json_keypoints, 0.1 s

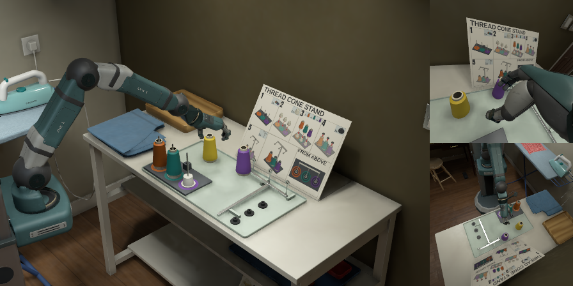R 714 49 172, 21 39 -90, 87 -49 0, 62, tips 15 8 124, 24 85 126, 6 86 125. Base. Camera -206 -1654 1274, 41 76 -50, 87 -49 -1
{"arm": {"points": [688.2, 2.5, 279.6, 677.7, 69.0, 172.1, 749.6, 28.9, 171.8], "thumb": [14.9, 8.1, 124.5], "index": [23.8, 85.3, 125.7], "middle": [6.4, 85.6, 125.4]}, "base": [0.0, 0.0, 0.000]}

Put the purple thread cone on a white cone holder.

{"arm": {"points": [734.6, -20.5, 263.7, 728.0, 46.8, 156.4, 798.2, 4.0, 156.7], "thumb": [15.0, 7.6, 124.4], "index": [23.8, 85.7, 125.6], "middle": [6.0, 86.5, 125.4]}}
